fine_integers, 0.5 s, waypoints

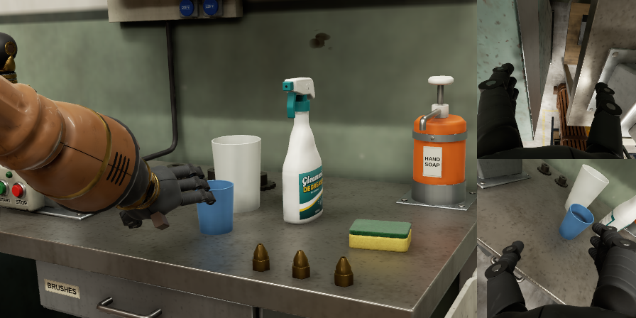R 473 -406 83, 85 31 -42, 49 -77 42, 111, tips 0 -65 145, 23 64 147, 0 64 147, -23 64 147. L 699 237 99, 0 0 -100, 0 -100 0, 126, tips 0 76 145, 23 -74 147, 0 -74 147, -23 -74 147. Camera -369 -1052 387, 84 51 -21, 51 -86 -4
47319,-40597,8277,23763,10468,16485,11129,0,-6523,14525,2303,6376,14679,0,6376,14679,-2303,6376,14679,69900,23663,9855,-31410,-18,8,12610,0,7576,14485,2303,-7410,14652,0,-7410,14652,-2303,-7410,14652

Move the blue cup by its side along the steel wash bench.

46937,-39690,6953,25795,1702,16223,11190,0,-6546,14544,2303,6438,14707,0,6438,14707,-2303,6439,14707,69905,23684,9846,-31416,-18,0,12610,0,7576,14485,2303,-7410,14652,0,-7410,14652,-2303,-7410,14652
